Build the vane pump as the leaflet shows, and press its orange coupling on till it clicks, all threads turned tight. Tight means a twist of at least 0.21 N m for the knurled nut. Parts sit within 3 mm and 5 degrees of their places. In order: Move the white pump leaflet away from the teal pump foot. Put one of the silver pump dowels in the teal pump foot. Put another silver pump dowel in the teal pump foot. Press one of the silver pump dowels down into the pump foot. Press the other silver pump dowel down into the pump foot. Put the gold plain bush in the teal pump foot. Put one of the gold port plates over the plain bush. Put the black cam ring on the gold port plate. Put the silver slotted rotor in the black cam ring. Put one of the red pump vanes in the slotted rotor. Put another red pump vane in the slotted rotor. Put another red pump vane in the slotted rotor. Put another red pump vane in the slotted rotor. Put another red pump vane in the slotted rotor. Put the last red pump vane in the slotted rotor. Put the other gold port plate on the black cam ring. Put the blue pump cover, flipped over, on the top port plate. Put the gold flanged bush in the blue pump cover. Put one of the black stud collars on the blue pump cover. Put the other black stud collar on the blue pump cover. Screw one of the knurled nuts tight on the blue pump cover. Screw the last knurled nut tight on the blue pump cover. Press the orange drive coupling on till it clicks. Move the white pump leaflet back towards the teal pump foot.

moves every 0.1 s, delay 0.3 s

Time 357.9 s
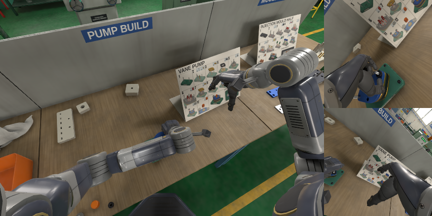C553 R552598342500600500459500591096t515492624i523602625m506602625r490540566l479539559e603599277 L510653329495600500519501402018t517476606i517430608m506456574r490460566l479461559e443620282 E500553

L499482499
L499490498
hold
hold
hold
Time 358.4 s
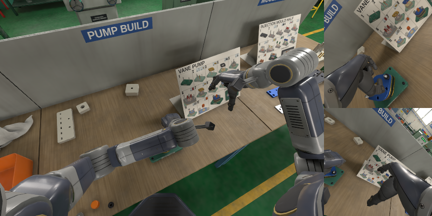C553 R552598342500600500459500591096t515492624i523602625m506602625r490540566l479539559e603599277 L510641329495600500519501402018t517476606i517430608m506456574r490460566l479461559e445617286 E500553

hold
B499500501
B494501508
B485502522
L498499498500500500500 B474503538
L498498496 B464503552
B457504561
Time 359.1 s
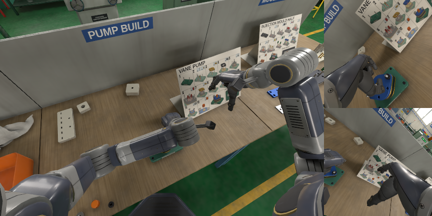C553 R552598342500600500459500591096t515492624i523602625m506602625r490540566l479539559e602599277 L510640329495600500519501402018t517476606i517430608m506456574r490460566l479461559e445617285 E500553

B454504566
B453504568
B455503566
B460503559
B467503549
